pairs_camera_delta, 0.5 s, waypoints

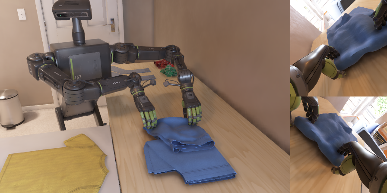R 20 128 1199, 7 95 31, 48 24 -85, 60, tips 15 9 125, 21 85 125, 4 84 125, -13 85 122, -28 87 109. L 212 114 1231, 4 95 31, -20 -30 93, 61, tips 15 -9 124, 21 -84 125, 4 -85 125, -12 -85 122, -27 -87 109. Base. Camera 1423, -2 -91 -41

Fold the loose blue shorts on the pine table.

R: position x=+1 y=+6 z=+1 grip=+1 thumb thumb_x=+0 thumb_y=-1 thumb_z=+0 index index_x=+1 index_y=-1 index_z=+0 ring ring_x=+0 ring_y=+0 ring_z=+0 little little_x=+0 little_y=+0 little_z=+0 | L: position x=-1 y=+6 z=+2 thumb thumb_x=+0 thumb_y=+1 thumb_z=+0 index index_x=+0 index_y=+0 index_z=+0 middle middle_x=+0 middle_y=+0 middle_z=+0 ring ring_x=+0 ring_y=+0 ring_z=+0 little little_x=+0 little_y=+0 little_z=+0 | base forward=+0 left=+0 turn_left=+0.0
